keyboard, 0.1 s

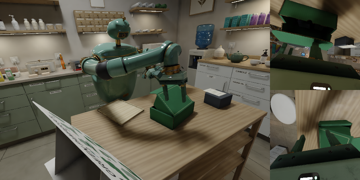R 169 266 517, 13 98 -13, -76 19 63, 71. L 165 276 736, 50 66 -56, 74 1 67, 0. Camera 444, -2 38 92, 100 5 0

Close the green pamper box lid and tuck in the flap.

R> d13 f6 w6 k2 q10 j1 z7
